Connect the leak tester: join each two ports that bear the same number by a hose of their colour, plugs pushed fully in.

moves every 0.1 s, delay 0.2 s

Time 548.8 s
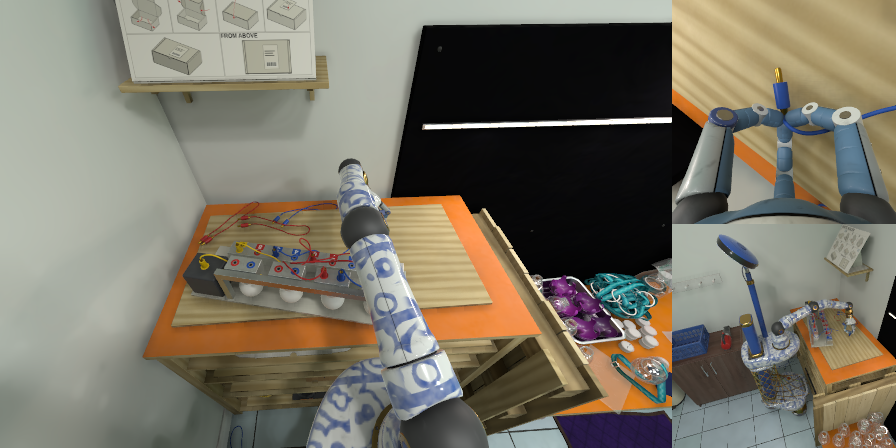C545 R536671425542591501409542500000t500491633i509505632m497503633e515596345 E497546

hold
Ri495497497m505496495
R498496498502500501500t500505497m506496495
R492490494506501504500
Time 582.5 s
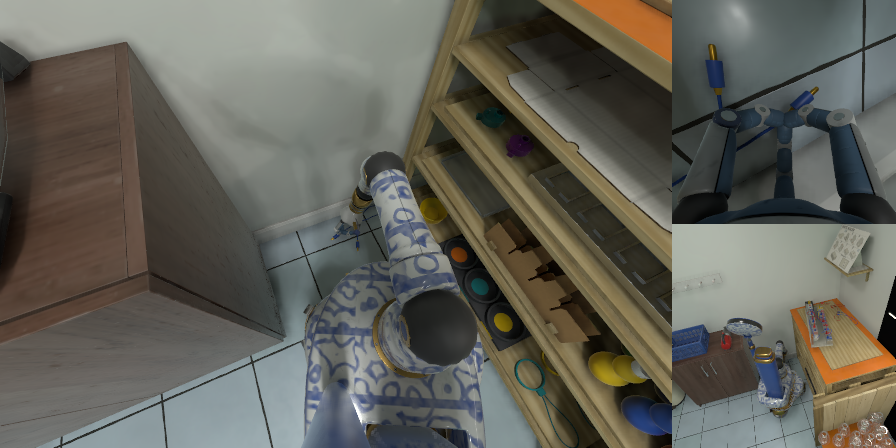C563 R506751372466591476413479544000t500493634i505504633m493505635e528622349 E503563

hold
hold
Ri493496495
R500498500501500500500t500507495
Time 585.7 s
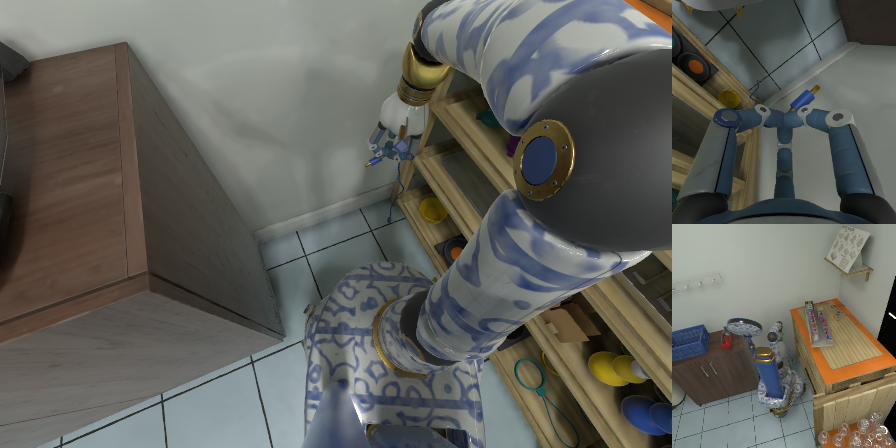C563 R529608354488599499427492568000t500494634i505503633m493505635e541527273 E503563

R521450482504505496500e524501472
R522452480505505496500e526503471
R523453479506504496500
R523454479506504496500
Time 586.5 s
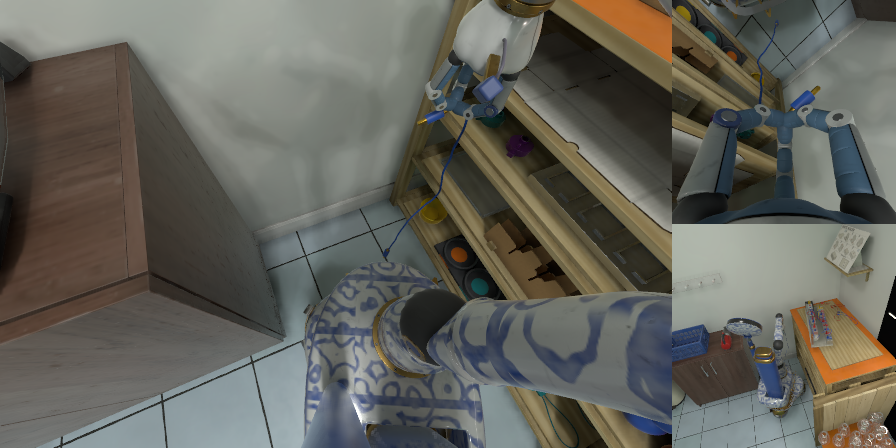C563 R547566338498599516435486575000t500494634i505504633m493505635e559530249 E503563

R523455479507504496500
R523455479507505496500
R523455479507505496500
R521459480506504497500e502501499
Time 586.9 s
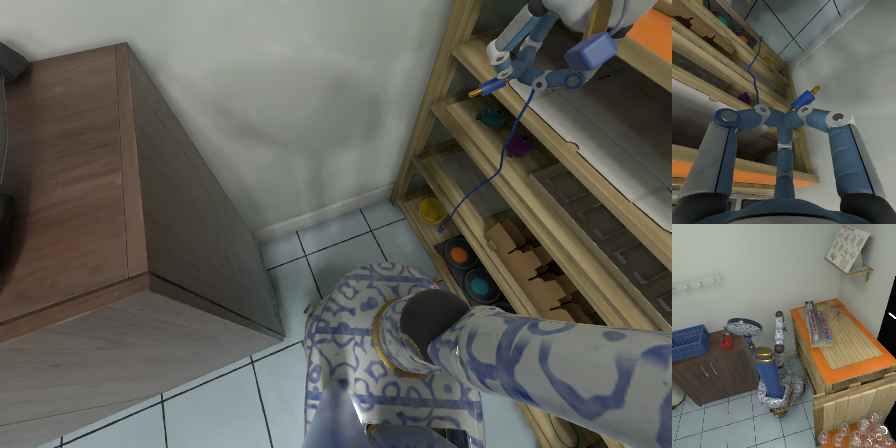C563 R558547329504596528438480576000t500494634i505504633m493505635e561532243 E503563

R516470485505503498500
R511480490503502498500
R505491496
hold
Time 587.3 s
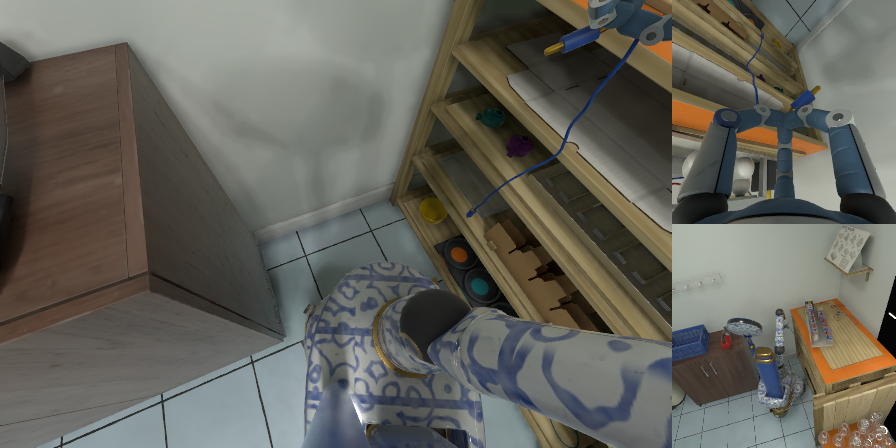C563 R566531321509593537441475577000t500494634i505504633m493505635e561533243 E503563

R500500500
hold
hold
hold
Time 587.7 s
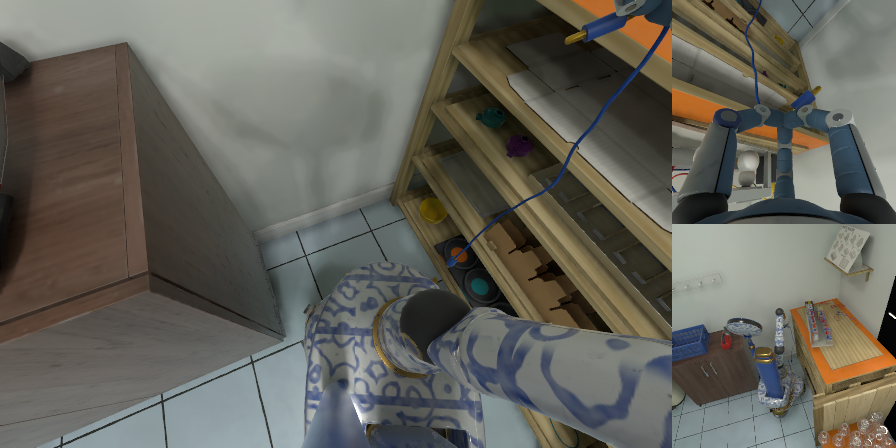C563 R566530321510592537441475577000t500494634i505504633m493505635e561532243 E503563

hold
hold
hold
hold
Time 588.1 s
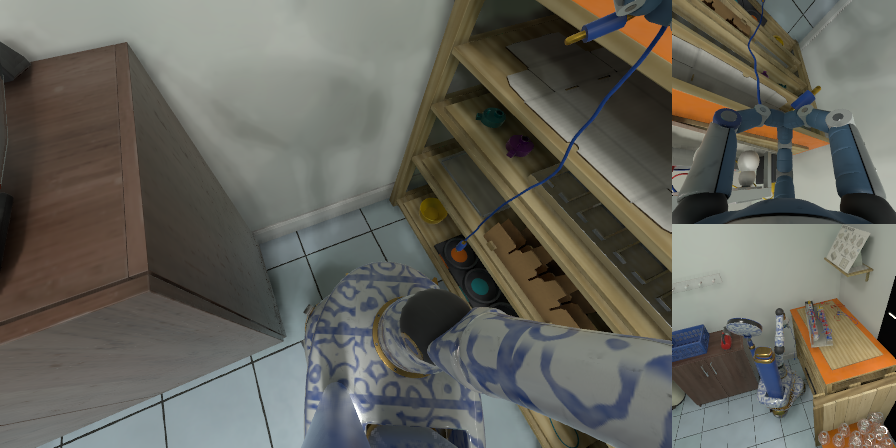C563 R566530321510593537441476577000t500494634i505504633m493505635e561532243 E503563

hold
hold
hold
hold
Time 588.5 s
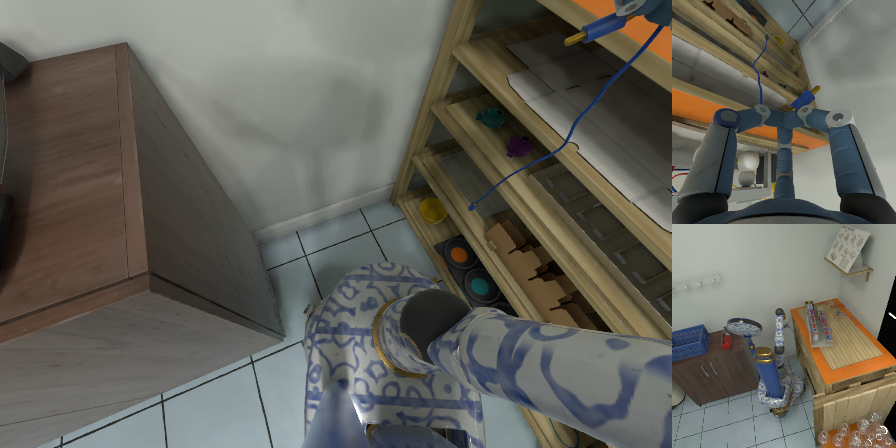C563 R566530321510593537441476577000t500494634i505504633m493505635e561532243 E503563

hold
hold
hold
R500499500
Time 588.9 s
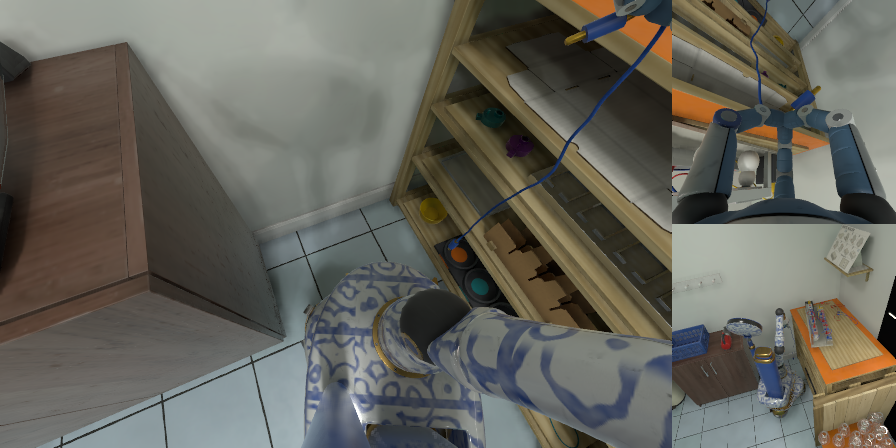C563 R566530321510593537441476577000t500494634i505504633m493505635e561532243 E503563

R500497500
R500494500e500495500
R500490500e501489499
R500485500e501485498
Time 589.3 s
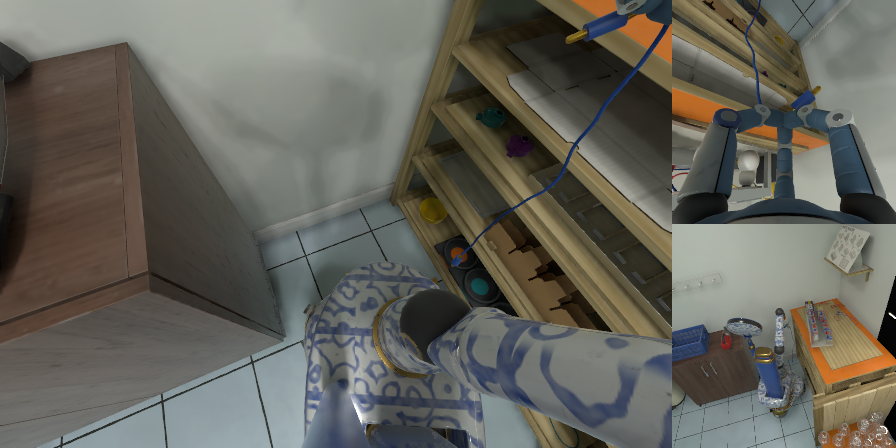C563 R566530321510593537441476577000t500494634i505504633m493505635e561532243 E503563

R500481500e500481499
R500478500e499479501
R500474501e498478504
R500475501e498478503
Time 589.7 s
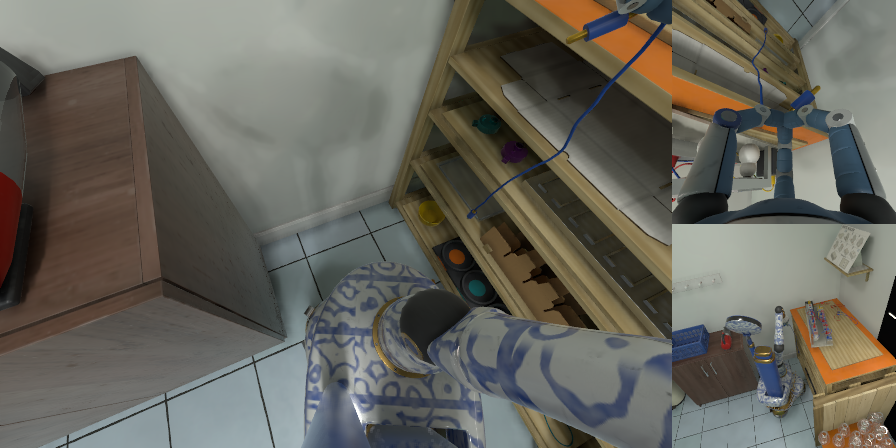C563 R566530321510593537441476577000t500494634i505504633m493505635e561531243 E503563

R500477500e499478501
R500479500e500479499
R500479500e501479499
R500479500e500479499
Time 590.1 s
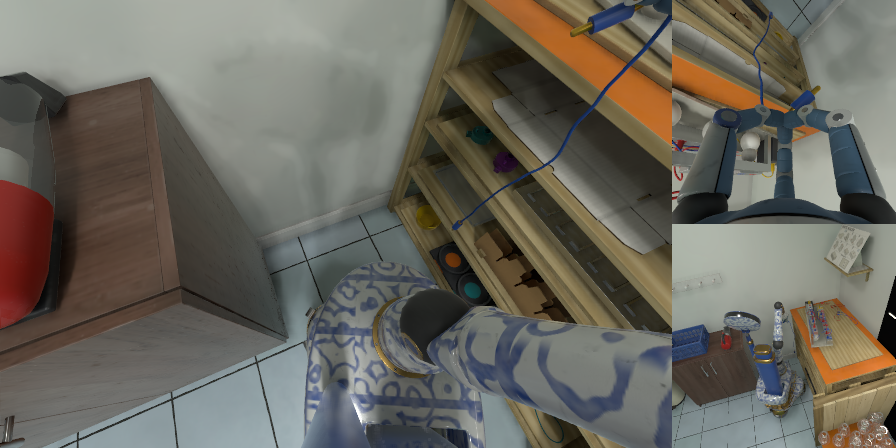C563 R566528321510593537441476577000t500494634i505504633m493505635e560531244 E503563

R500478500e500479500
R500478500e500479500
R500480500e500480499
R500479500e500480500
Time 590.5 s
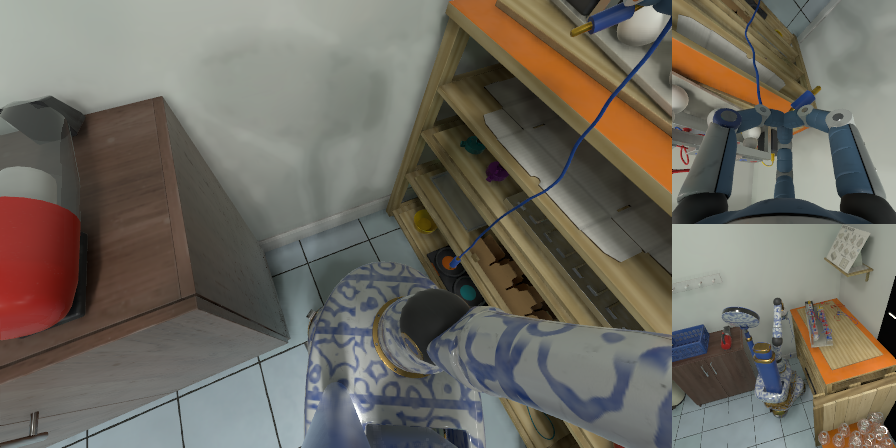C563 R566528321510593537441476577000t500494634i505504633m493505635e560531244 E503563

R500479500e500480500
R500479500e500480500
R500480500e500480499
R500479500e500479499
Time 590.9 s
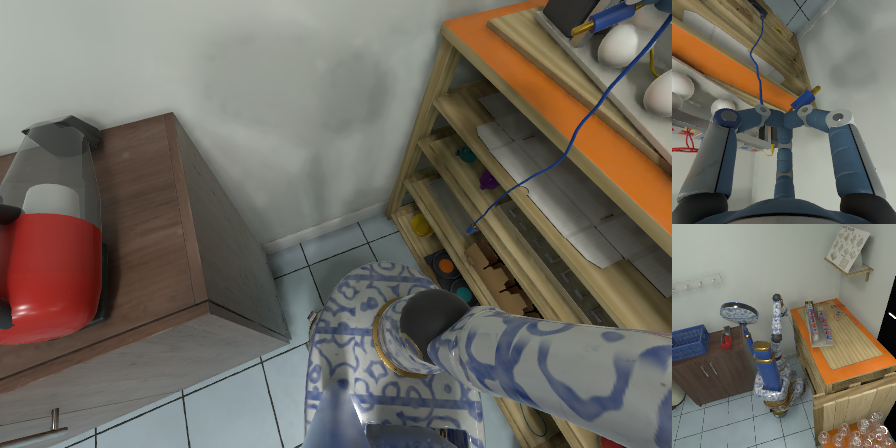C563 R566528321510593537441476577000t500494634i505504633m493505635e560531244 E503563

R500479500e500479499
R500479500e500480499
R500478500e500479500
R500479500e501479499
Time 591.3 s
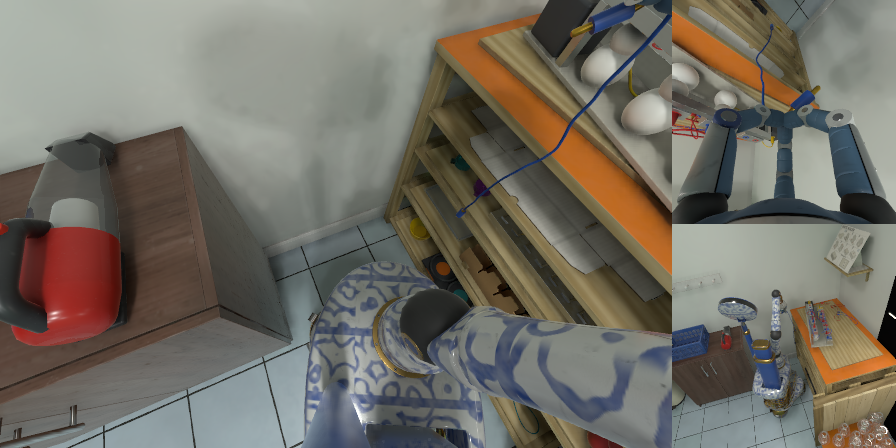C563 R566528321510593537441476577000t500494634i505504633m493505635e560531244 E503563

R500479500e500479499
R500478500e500479500
R500478500e500479500
R500479500e500479499
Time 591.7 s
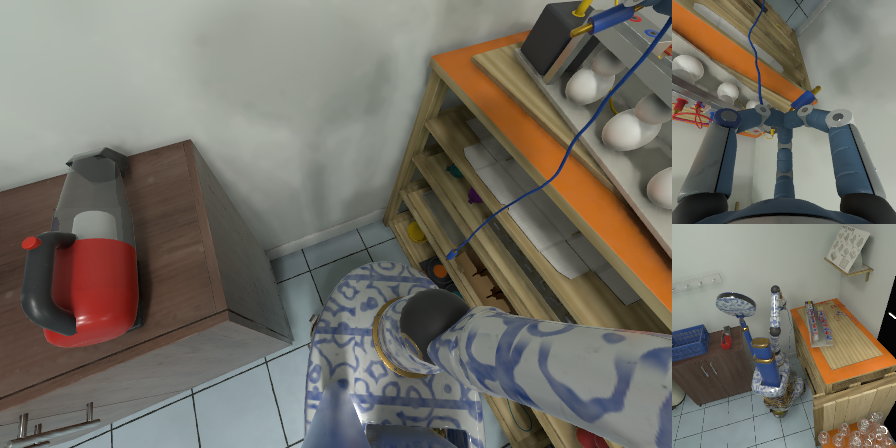C563 R566528321510593537441476577000t500494634i505504633m493505635e560531244 E503563

R500482500e501480497
R500486501e503482495
R500490500e502487496
R500494500
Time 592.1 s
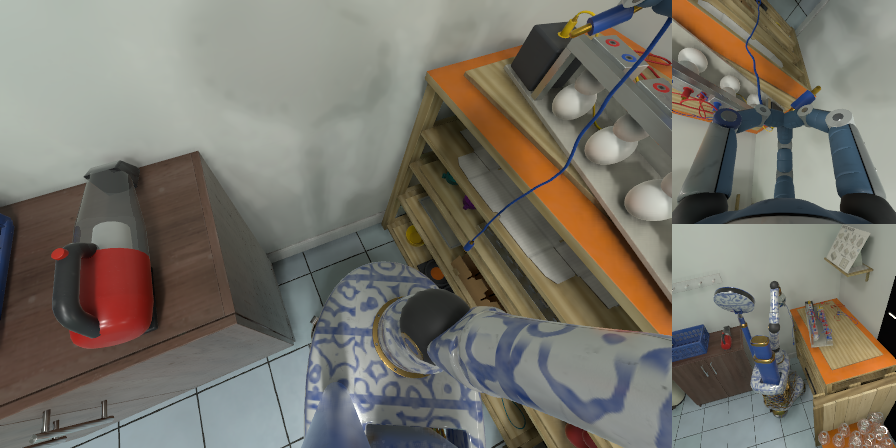C563 R566529321510593537441476577000t500494634i505504633m493505635e561531243 E503563

hold
hold
hold
hold
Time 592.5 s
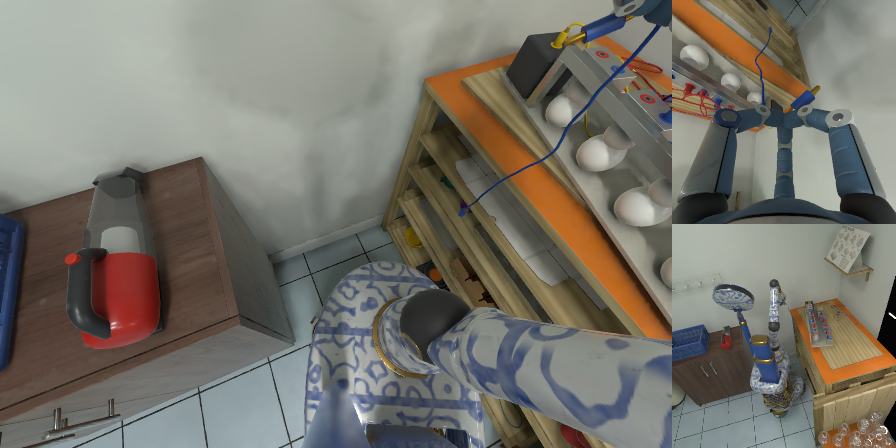C563 R566530321510593537441476577000t500494634i505504633m493505635e561532243 E503563

hold
hold
hold
R500498500
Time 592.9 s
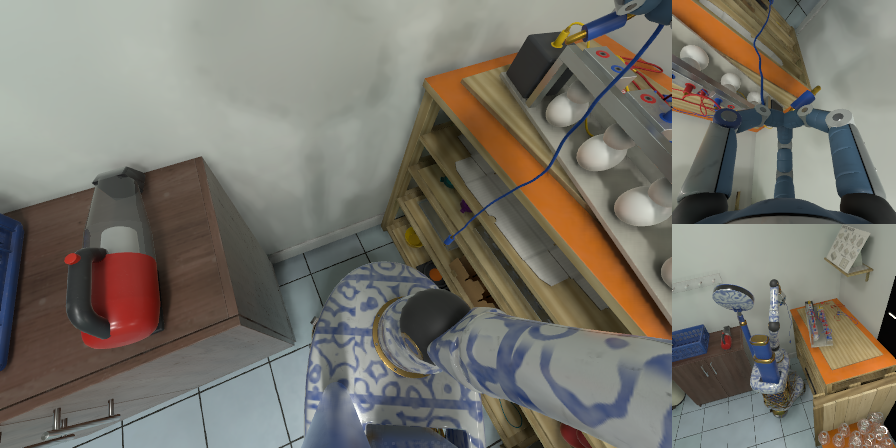C563 R566530321510593537441476577000t500494634i505504633m493505635e561532243 E503563

R500495500e500495499
R500490500e501490499
R500486500e501486499
R500482500e500483499
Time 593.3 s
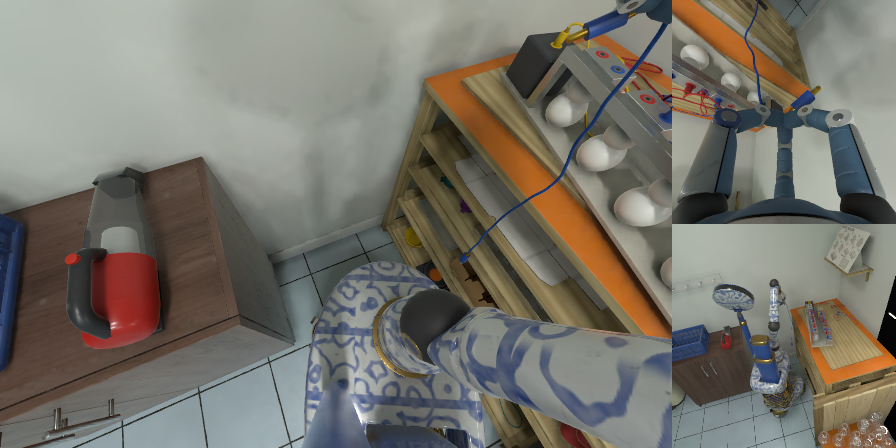C563 R566530321510593537441476577000t500494634i505504633m493505635e561532243 E503563

R500478500e499479500
R500475500e499478502
R500473500e498478504
R500476500e499479502
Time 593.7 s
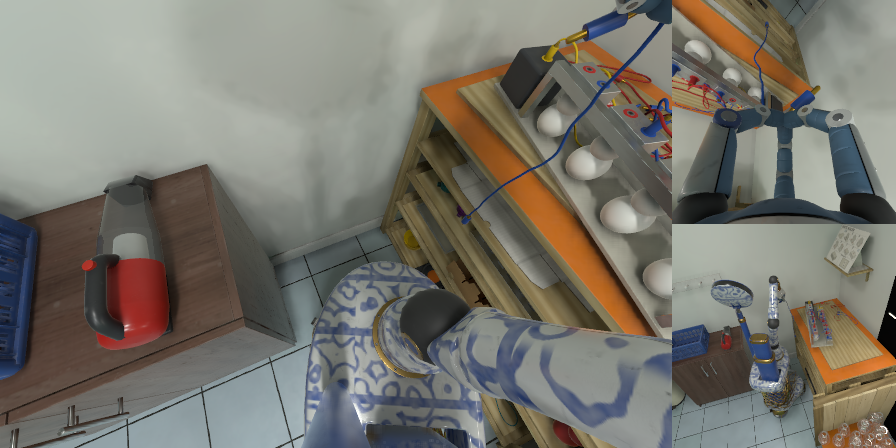C563 R566530321510593537441476577000t500494634i505504633m493505635e560531244 E503563

R500479500e500479500
R500480500e500480499
R500479500e500480500
R500478500e499480501
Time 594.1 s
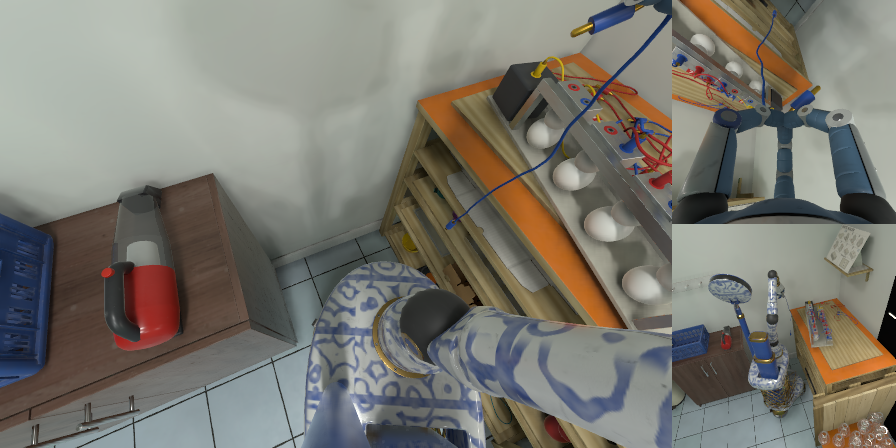C563 R566528321510593537441476577000t500494634i505504633m493505635e560531244 E503563

R500480500e500480500
R500481500e501480498
R500479500e500479499
R500478500e499479500
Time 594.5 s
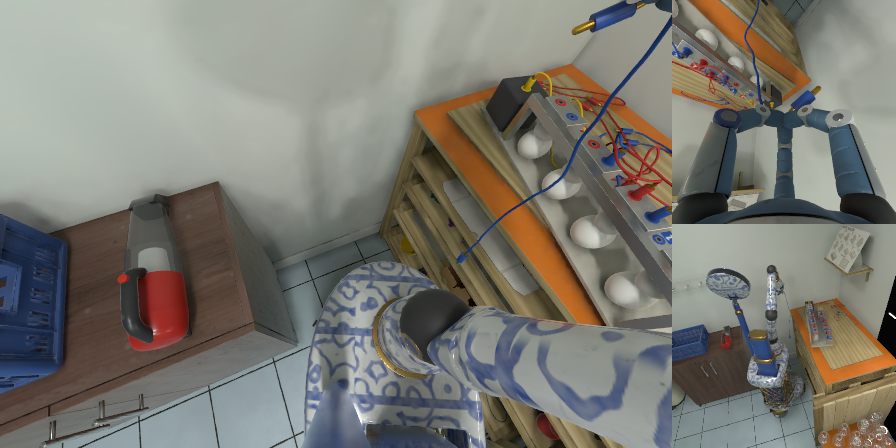C563 R566528321510593537441476577000t500494634i505504633m493505635e560531244 E503563

R500480501e500480500
R500479500e500480500
R500479500e500480499
R500480500e500479499
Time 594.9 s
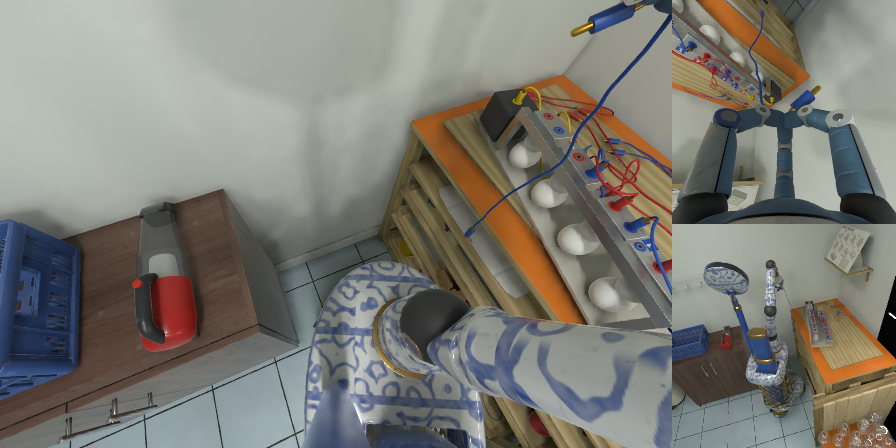C563 R566528321510593537441476577000t500494634i505504633m493505635e560531244 E503563

R500480500e501480499
R500479500e501480500
R500478500e500479501
R500478500e499479500
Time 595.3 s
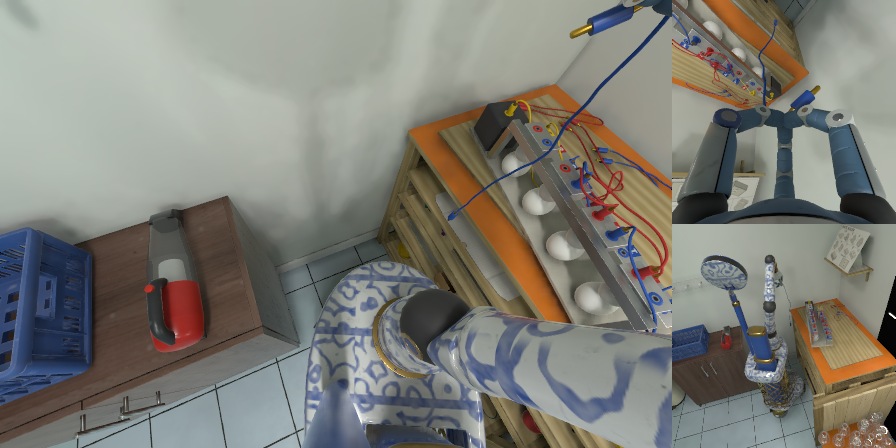C563 R566529321510593537441476577000t500494634i505504633m493505635e560531244 E503563

R500479500e500479499
R500480500e500479499
R500479500e500479500
R500479500e500480500
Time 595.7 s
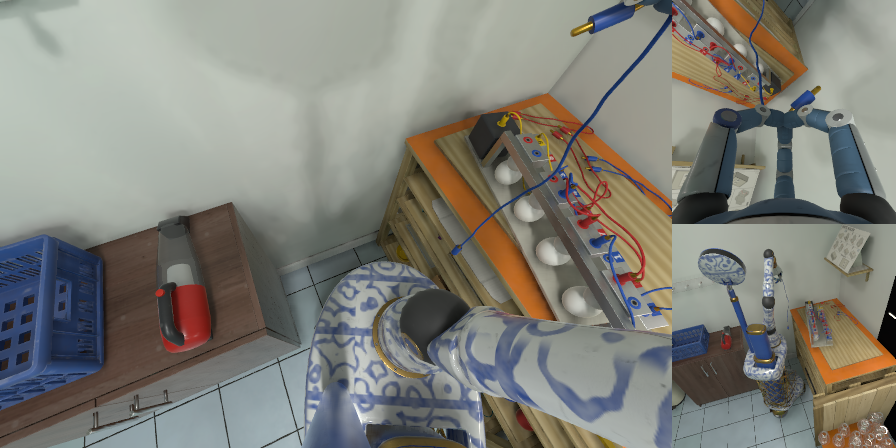C563 R566529321510593537441476577000t500494634i505504633m493505635e560531244 E503563

R500482500e501481498
R500487500e503483495
R500492500e502489496
hold
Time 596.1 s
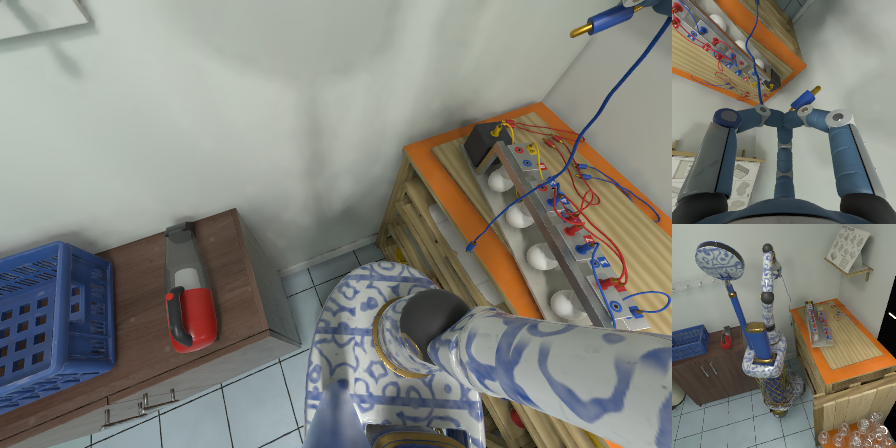C563 R566529321510593537441476577000t500494634i505504633m493505635e561531243 E503563

hold
hold
hold
hold
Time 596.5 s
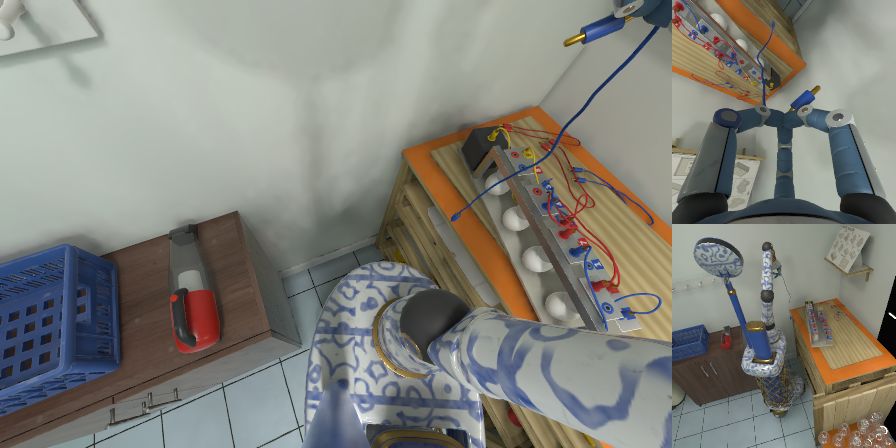C563 R566530321510593537441476577000t500494634i505504633m493505635e561532243 E503563

hold
hold
hold
E497492
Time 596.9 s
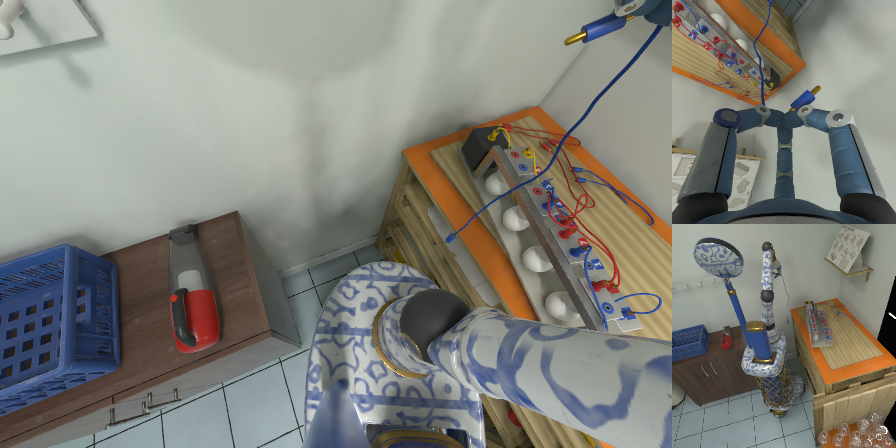C563 R566530321510593537441476577000t500494634i505504633m493505635e561532243 E503563

E490470
E482445
E477433
E480443
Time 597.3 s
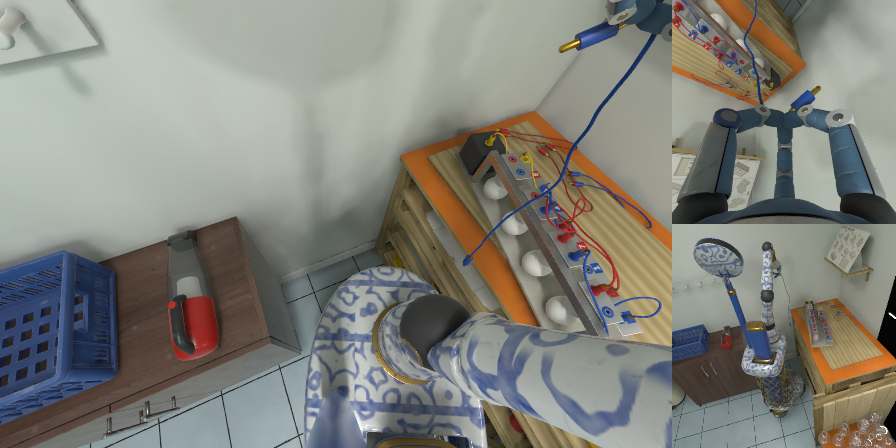C559 R564531321509593537440476576000t500494634i505504633m493505635e561533243 E502559

hold
hold
hold
hold
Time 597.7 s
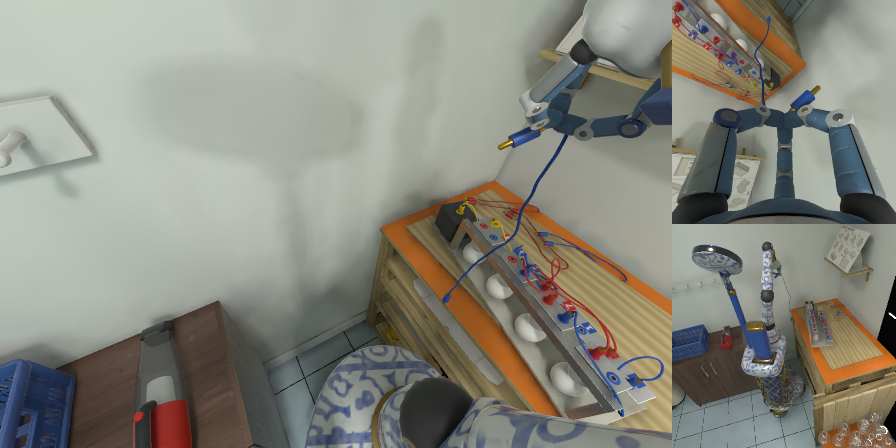C546 R558534323506593537434476571000t500494634i505504633m493505635e560537245 E497546

hold
hold
hold
hold
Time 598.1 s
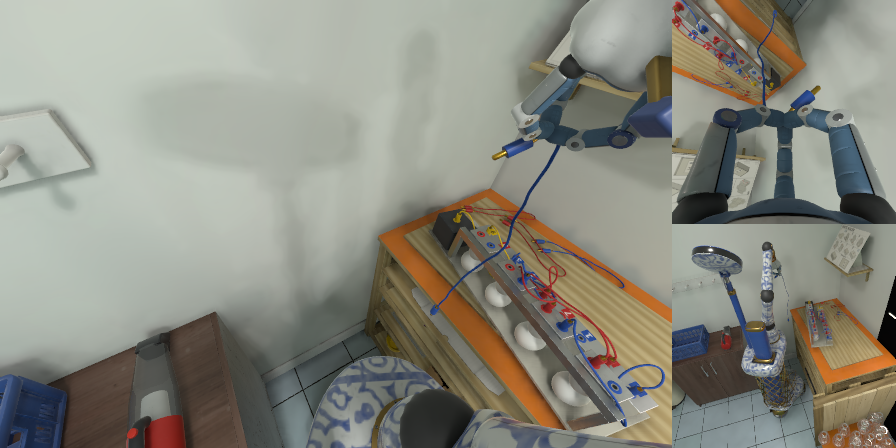C545 R557534323506593537433476571000t500494634i505504633m493505635e560537245 E497546

hold
hold
hold
B500500495
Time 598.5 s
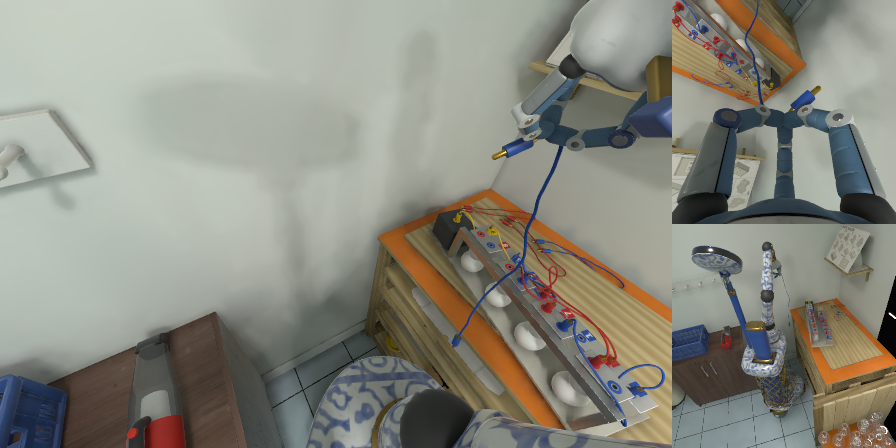C545 R557534323506593537433476571000t500494634i505504633m493505635e560537245 E497546

B500499487
B501499477
B501499469
B501498461
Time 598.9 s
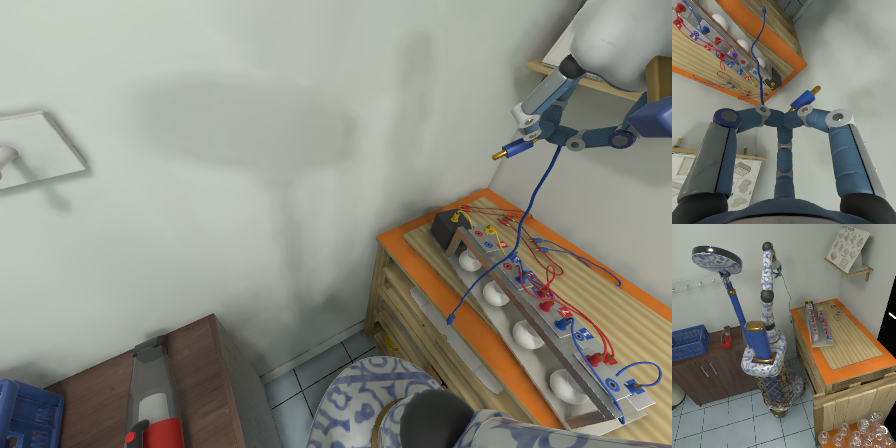C545 R557534323506593538433476571000t500494634i505504633m493505635e560537245 E497546

B502498453
B502498446
B502497439
B502497434
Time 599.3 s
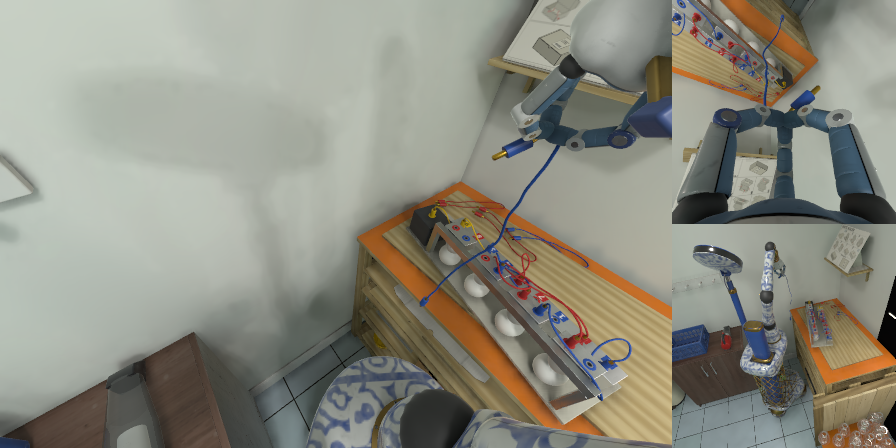C545 R557534323506593538434476571000t500494634i505504633m493505635e560537244 E497546

B502497430
B502496425
B502496422
B502496420
